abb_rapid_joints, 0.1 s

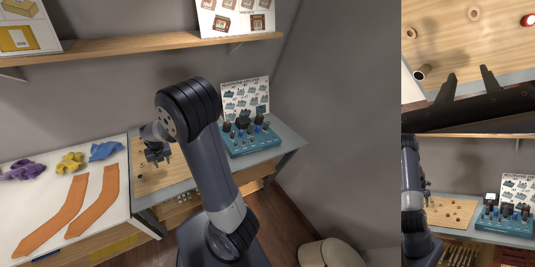R joints -23 32 97 -1 51 21, 439 162 960, 0 -1 -100, 4 -100 1, 47. Torso joints 540. Base. Camera 16 124 1567, 65 -26 -72, -37 -93 0
MoveAbsJ [-23.4,32.3,96.5,-0.6,51.3,21.4], vmax, fine, tool0;
g_MoveTo 46.8;
Set_torso [539.6];
Set_base [0.0,0.0,0.0];

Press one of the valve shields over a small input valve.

MoveAbsJ [-29.4,36.0,91.3,0.4,52.7,26.5], vmax, fine, tool0;
Set_base [0.0,-0.1,0.0];
